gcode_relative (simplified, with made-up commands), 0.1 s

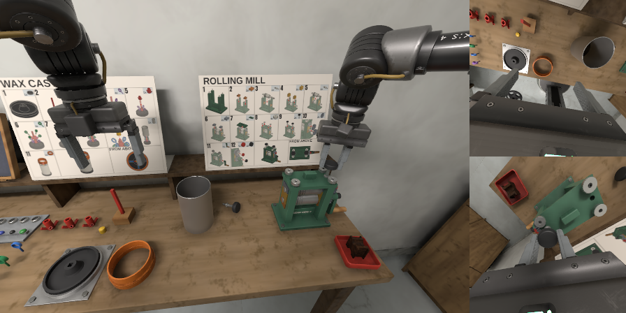R 534 -327 217, 0 0 -100, 40 92 0, 35. L 485 227 293, 0 0 -100, 0 -100 0, 110. Base. Camera 139 -8 498, 85 -8 -52, -10 -100 0

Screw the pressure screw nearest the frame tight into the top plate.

T1 G91 G1 X0.0 Y0.0 Z0.0 A-0.1 B-0.1 C-13.1 S25.7
